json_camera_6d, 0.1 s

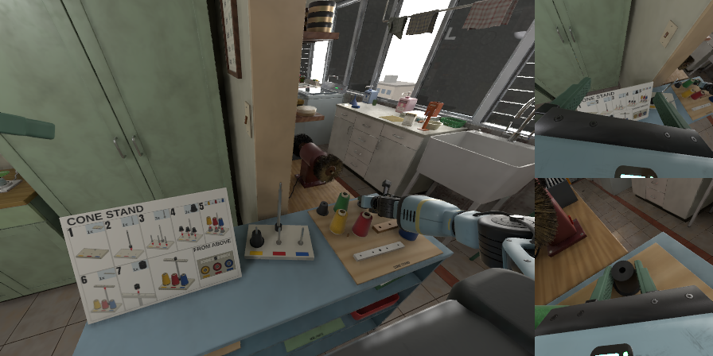R 464 99 846, 10 -3 99, 99 7 -10, 38. L -341 -68 225, 9 -4 99, 99 13 -9, 110. Base. Head -17 34. Camera 602, 0 -83 -56
{"right": {"position": [0.464, 0.099, 0.846], "rotation": [0.068, -0.997, -0.039, 0.993, 0.071, -0.097], "gripper": 0.038}, "left": {"position": [-0.341, -0.068, 0.225], "rotation": [0.121, -0.991, -0.052, 0.988, 0.126, -0.087], "gripper": 0.110}, "base": [0.000, 0.000, 0.000], "head": [-0.299, 0.600]}

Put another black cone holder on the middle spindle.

{"right": {"position": [0.462, 0.081, 0.833], "rotation": [0.067, -0.997, -0.039, 0.993, 0.070, -0.098], "gripper": 0.035}, "left": {"position": [-0.341, -0.068, 0.225], "rotation": [0.121, -0.991, -0.052, 0.988, 0.126, -0.087], "gripper": 0.110}, "base": [0.000, 0.000, 0.000], "head": [-0.297, 0.600]}
